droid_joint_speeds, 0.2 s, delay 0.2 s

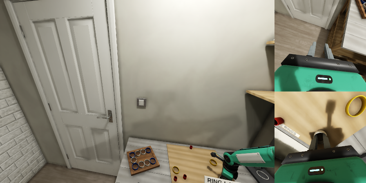R joints 57 89 -115 77 109 -34 -42, 272 -749 799, -1 0 -100, 34 -94 0, 20. L joints 38 58 -92 125 -6 -52 75, 435 188 863, 63 -27 -73, -40 -91 -1, 30. Torso joints 773. Base. Camera 139 -41 1604, 85 -38 -35, -41 -91 0

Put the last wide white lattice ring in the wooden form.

[0.07, -0.13, 0.23, 0.28, -0.51, -0.24, 0.31, 0.78, 0.01, -0.01, 0.00, -0.01, 0.02, 0.00, -0.01, 0.73, 0.000, 0.000, 0.000, 0.00]
